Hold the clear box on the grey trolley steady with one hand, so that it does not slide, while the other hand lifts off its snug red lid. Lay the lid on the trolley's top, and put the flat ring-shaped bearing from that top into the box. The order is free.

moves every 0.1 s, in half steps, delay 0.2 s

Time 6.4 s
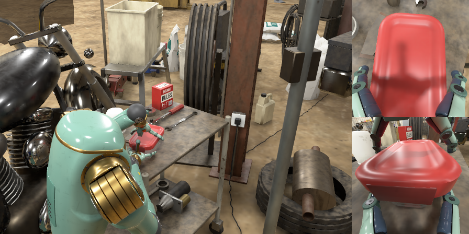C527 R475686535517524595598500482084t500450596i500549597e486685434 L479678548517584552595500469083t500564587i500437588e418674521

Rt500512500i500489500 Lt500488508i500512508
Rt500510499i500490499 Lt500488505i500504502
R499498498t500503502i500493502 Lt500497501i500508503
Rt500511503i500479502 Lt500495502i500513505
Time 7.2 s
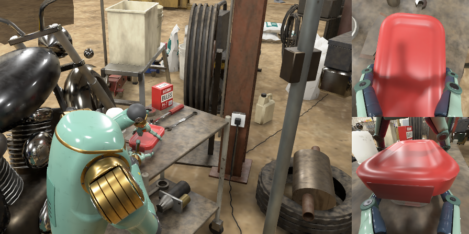C527 R475686535517524596598500483069t500460597i500539598e486685434 L479678548517584552595500469083t500555593i500445593e418674521

L498494497
L500492496
L500490496t500494503i500512504
L500490496t500492503i500514505
L498490497t500489505i500518506
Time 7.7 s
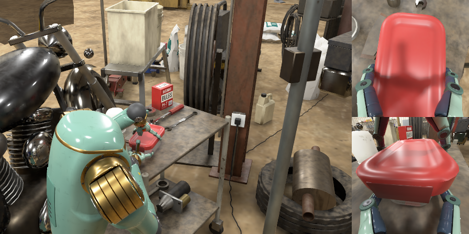C527 R475686535517524596598500483068t500460597i500538597e486685434 L479677548517584552595500469083t500554593i500446594e418674522

L499488498t500488505i500519506
L499486498t500487505i500521506
L499486498t500485505i500522506
L499486498t500483505i500524506
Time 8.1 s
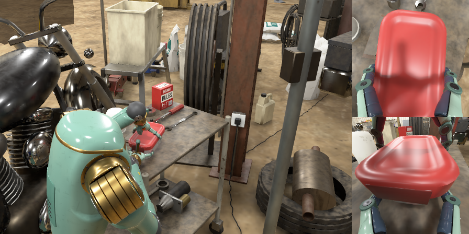C527 R475686535517524596599500483066t500461597i500537597e486685434 L479675547517584552595500469083t500554594i500447594e419673522

Lt500482506i500525506
Lt500481506i500527506
Lt500479505i500529505
Lt500478505i500530505
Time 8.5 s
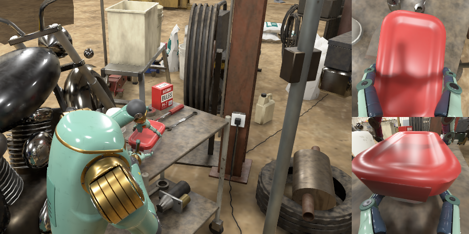C527 R475686535517524596599500483065t500461597i500536598e486685434 L479674547517584552595500469083t500553594i500448595e420673523

Lt500476506i500532505
L500494496e499492507
R499500498 L500488496e500488509
R497498499502500499500t500522497i500465492 L499486494t500479500i500534497e500484512
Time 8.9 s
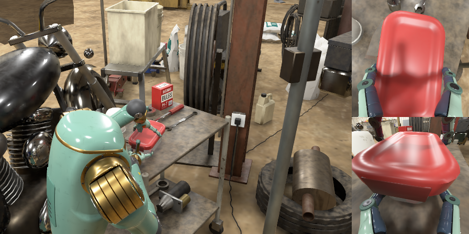C527 R475686535517524596599500483063t500462597i500536598e486685434 L479673548517584552595500469083t500550596i500452596e420672523

L499486494t500485498i500532496e497480515
R496500500t500519497i500465492 L499486494i500528496e496476518
R497502502 L501482493t500499498i500516497e497472520
L501480493t500507499i500505498e497470520
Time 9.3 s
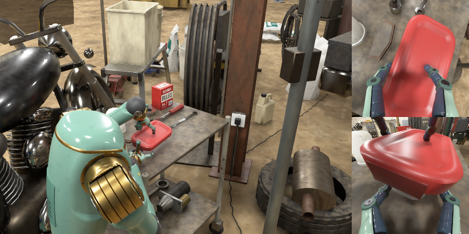C527 R475686535517524595598501482058t500468597i500536597e486686434 L478670547516584552595500469041t500523599i500472600e419668526

R497500502i500461488 L500480496t500511500i500497499e498472517
Rt500518495i500474491 L500488496t500511500i500492500e499484510
Rt500515496i500486496 Lt500509499i500496498
Rt500497501i500509505 Lt500509498i500486498
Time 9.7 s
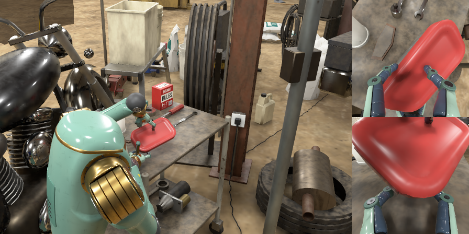C527 R475687535517524596598500482019t500480596i500510593e485686434 L478667547516584552595500469045t500530598i500474598e418663530

Rt500482503i500526507 Lt500511499i500484499
Rt500479503i500527505
Rt500487501
hold
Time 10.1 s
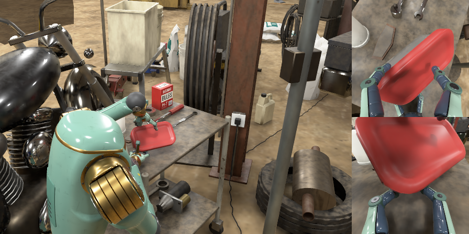C527 R475687535517524596598500483028t500478596i500516596e485686434 L479667547517584552595500469072t500542597i500459597e418663530

hold
L499498498
L497498502499500498500
L494498506496500497500
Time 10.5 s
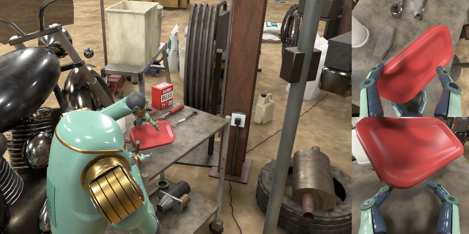C527 R475687535517524596598500483050t500470596i500530597e485686434 L479667547517584552595500469079t500545597i500455597e418663530

L492500511494500497500
L490502515491500496500
L489504517488500495500
L488506520487500493500
